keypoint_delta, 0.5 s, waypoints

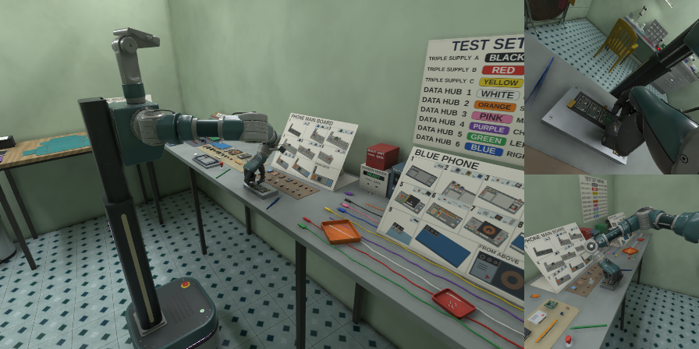R -59 542 1160, -3 100 -4, -81 -5 -59, 9, tips 18 30 106, 18 64 108, 6 43 74, -9 40 66, -21 39 59. Base. Camera 565, -2 39 92, 100 5 0

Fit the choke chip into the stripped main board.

R499492502503501502496500497t500500500i500500500m500500500r500500500l500500500 B500500500
